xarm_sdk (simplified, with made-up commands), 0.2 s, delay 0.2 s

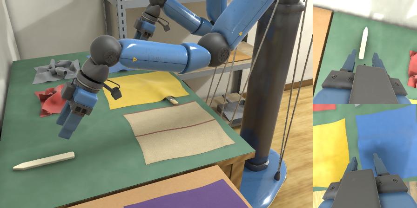R 413 -234 889, 47 0 -88, 0 -100 0, 50. L 767 273 893, 57 0 -82, 0 -100 0, 50. Base. Camera 762 927 1312, -30 -81 -50, -93 36 -2
right.set_servo_cartesian([413.0, -234.0, 888.7, 179.9, -27.8, 0.0])
right.set_gripper_position(452)
left.set_servo_cartesian([767.3, 272.7, 892.6, -179.9, -34.7, -0.1])
left.set_gripper_position(454)
base.move(0.0, 0.0, 0.0)

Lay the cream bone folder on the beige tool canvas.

right.set_servo_cartesian([413.5, -233.9, 888.2, 179.9, -27.8, 0.0])
left.set_servo_cartesian([798.0, 276.2, 848.7, -179.7, -34.3, -0.7])
left.set_gripper_position(427)
base.move(-0.1, 0.0, 0.0)
